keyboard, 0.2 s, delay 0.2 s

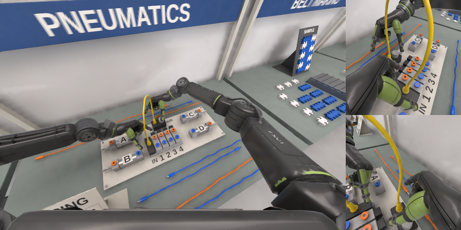R -104 478 400, -30 78 -54, -91 -8 40, 60, tips 17 -4 125, 14 98 126, 7 44 72, -10 41 64, -22 39 57. L -127 477 262, 62 75 -24, -30 -6 -95, 61, tips 16 4 125, 13 -101 125, 7 -43 72, -10 -40 64, -21 -40 57. Base. Head 0 50. Camera 1441, 0 77 64, 100 0 0

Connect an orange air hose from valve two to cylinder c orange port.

R> d8 r32 w17 z12 L> a18 r38 w7 z11 thumb 1 -1 0
